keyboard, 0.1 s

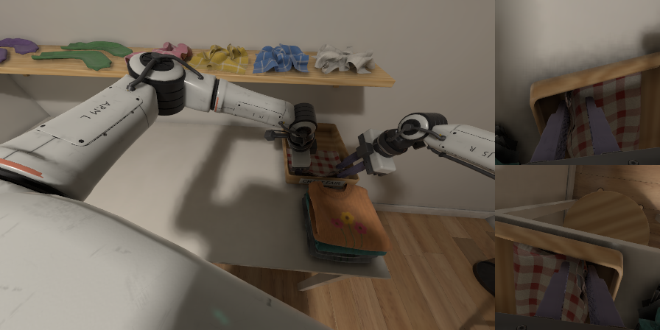R 342 469 376, -18 95 27, -8 26 -96, 25. L 186 468 389, 23 95 23, 8 -26 96, 25. Base. Head 24 49. Camera 1279, 0 76 65, 100 0 0

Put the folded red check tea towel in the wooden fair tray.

R> r1 z6 L> r1 z6
